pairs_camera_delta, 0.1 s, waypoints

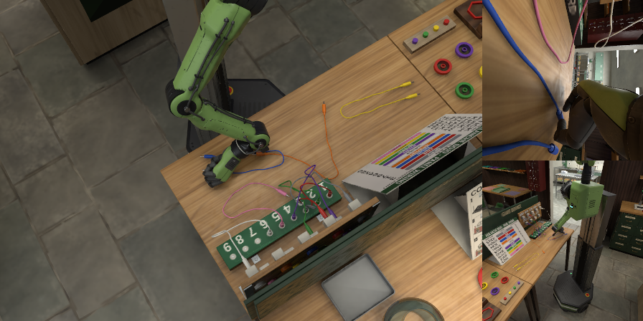R -109 34 1803, -72 5 70, -26 90 -34, 9, tips 17 30 106, 18 64 108, 6 44 74, -10 40 66. Base. Camera 2512, -6 -36 -93

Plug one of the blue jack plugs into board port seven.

position x=+1 y=+3 z=+6 rotation rx=+0.1 ry=+0.3 rz=-0.1 grip=-1 thumb thumb_x=+0 thumb_y=+0 thumb_z=+0 index index_x=+0 index_y=+0 index_z=+0 middle middle_x=+0 middle_y=+0 middle_z=+0 ring ring_x=+0 ring_y=+0 ring_z=+0 | base forward=+0 left=+0 turn_left=+0.0
